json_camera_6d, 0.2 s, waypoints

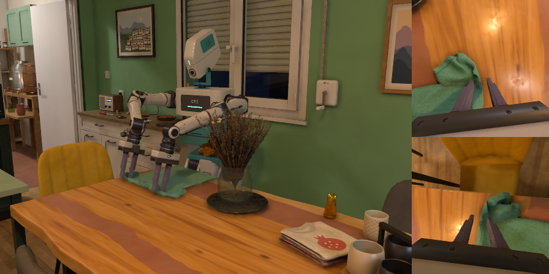R -394 190 1839, -21 98 0, 70 15 70, 39. L -209 230 1647, -21 98 0, -70 -15 -70, 39. Base. Camera 1342, 0 -98 -20
{"right": {"position": [-0.394, 0.190, 1.839], "rotation": [-0.681, -0.142, 0.718, 0.702, 0.152, 0.696], "gripper": 0.039}, "left": {"position": [-0.209, 0.230, 1.647], "rotation": [0.683, 0.144, -0.716, -0.700, -0.152, -0.698], "gripper": 0.039}, "base": [0.000, 0.000, 0.000]}

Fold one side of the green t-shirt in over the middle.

{"right": {"position": [-0.399, 0.190, 1.835], "rotation": [-0.681, -0.140, 0.718, 0.702, 0.154, 0.696], "gripper": 0.039}, "left": {"position": [-0.213, 0.230, 1.643], "rotation": [0.683, 0.147, -0.716, -0.697, -0.164, -0.698], "gripper": 0.039}, "base": [0.000, 0.000, 0.000]}
